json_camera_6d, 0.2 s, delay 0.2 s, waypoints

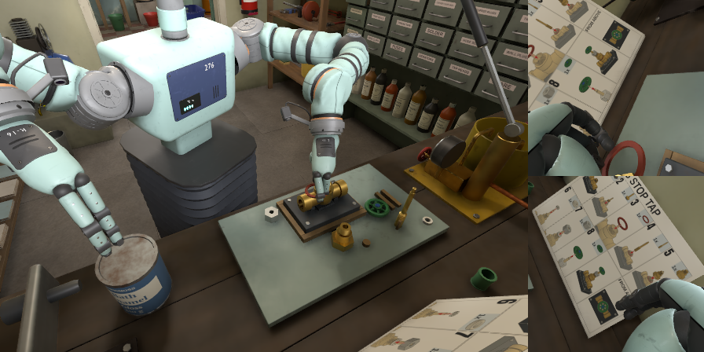R -196 47 315, 2 75 66, 77 41 -49, 81, tips 13 -10 103, 18 89 104, 3 90 105. L 107 31 569, 2 76 65, 2 -65 76, 22, tips 13 -15 91, 13 -63 92, 5 -36 59. Base. Camera 533, -2 -75 -66
{"right": {"position": [-0.196, 0.047, 0.315], "rotation": [0.634, -0.519, 0.573, 0.773, 0.406, -0.487], "gripper": 0.081, "thumb": [0.013, -0.010, 0.103], "index": [0.018, 0.089, 0.104], "middle": [0.003, 0.090, 0.105]}, "left": {"position": [0.107, 0.031, 0.569], "rotation": [-0.999, 0.000, 0.032, 0.024, -0.650, 0.759], "gripper": 0.022, "thumb": [0.013, -0.015, 0.091], "index": [0.013, -0.063, 0.092], "middle": [0.005, -0.036, 0.059]}, "base": [0.000, 0.000, 0.000]}

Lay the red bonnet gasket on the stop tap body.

{"right": {"position": [-0.196, 0.047, 0.315], "rotation": [0.634, -0.518, 0.575, 0.773, 0.405, -0.488], "gripper": 0.081, "thumb": [0.013, -0.010, 0.103], "index": [0.018, 0.089, 0.104], "middle": [0.003, 0.090, 0.105]}, "left": {"position": [0.131, -0.002, 0.601], "rotation": [-1.000, 0.003, 0.019, 0.012, -0.657, 0.754], "gripper": 0.021, "thumb": [0.013, -0.016, 0.091], "index": [0.013, -0.062, 0.091], "middle": [0.005, -0.036, 0.060]}, "base": [0.000, 0.000, 0.000]}
